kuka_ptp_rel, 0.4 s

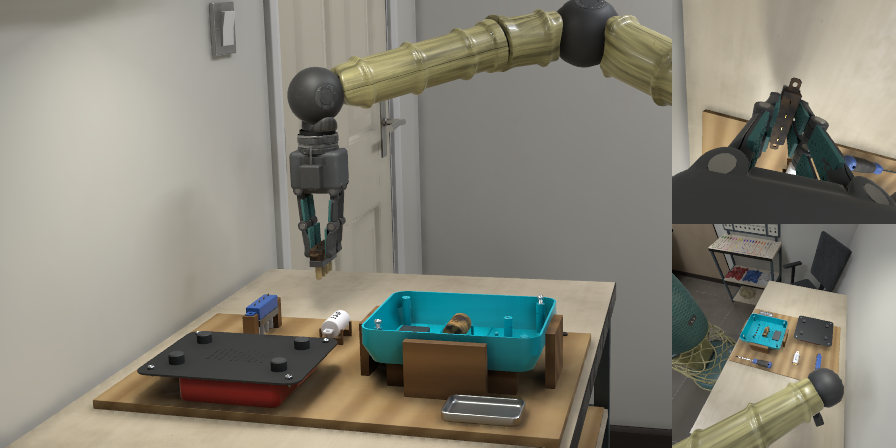R joints 119 38 58 85 -66 -80 -49, 847 -248 960, 0 0 -100, -100 5 0, 20. Torso joints 527. Base. Camera 394 1362 1339, 25 -95 -20, -97 -25 -4

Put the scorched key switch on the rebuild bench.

PTP_REL {A1 -2.77, A2 0.17, A3 -0.88, A4 0.92, A5 -1.91, A6 3.26, A7 0.78}
GRIP(0.0)
SET_torso({t1 1.0})
